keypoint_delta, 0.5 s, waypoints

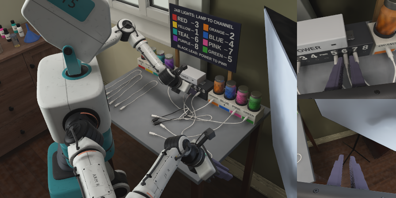R 188 849 632, 62 76 17, 27 0 -96, 17. L 146 977 1258, 51 73 46, 67 0 -74, 17. Base. Camera 1801, -5 62 78, 100 9 0

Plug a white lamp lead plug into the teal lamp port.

R500500500 L491487492500501500500501500 B500500500
